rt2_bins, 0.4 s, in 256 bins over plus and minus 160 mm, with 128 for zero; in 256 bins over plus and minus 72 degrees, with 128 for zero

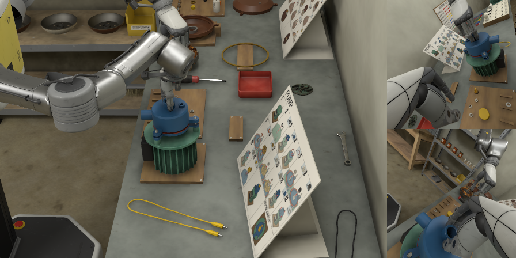R 591 -49 222, -2 0 -100, -22 98 1, 25, tips 15 30 134, 25 70 135, 8 71 135, -11 47 60. L 583 233 224, 0 0 -100, -70 71 0, 10, tips 15 -32 134, 17 -69 136, 7 -47 80, -11 -43 71. Base. Camera 798 -1569 1246, -7 80 -59, 100 6 -4

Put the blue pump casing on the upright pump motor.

0 128 128 125 128 128 128 232 128 128 128 128 128 128 128 128 128 128 128 128 128 128 128 128 128 128 230 128 128 128 128 128 128 128 128 128 128 128 128 128 128 128
